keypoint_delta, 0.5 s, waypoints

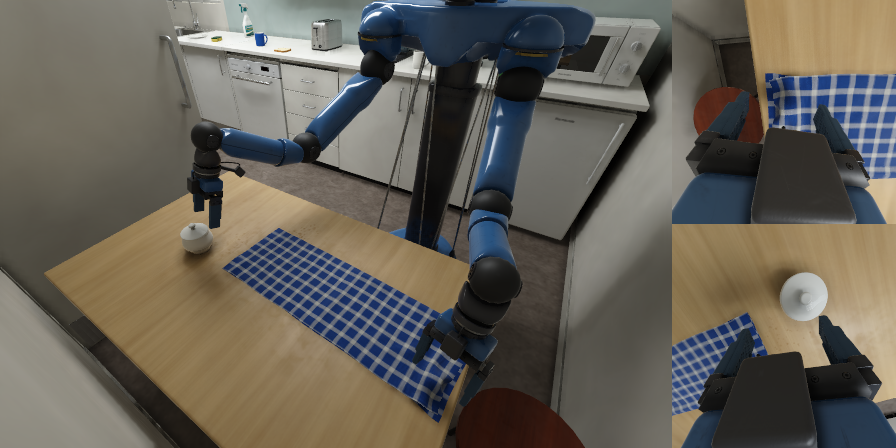R -376 533 690, -21 96 -20, -67 1 74, 94. L 194 600 269, -27 92 -27, -66 3 75, 94. Camera 1402, -1 64 77, 100 1 0

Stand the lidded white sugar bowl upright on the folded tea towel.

R460520514499500501501500503 L500500500500500500500500500
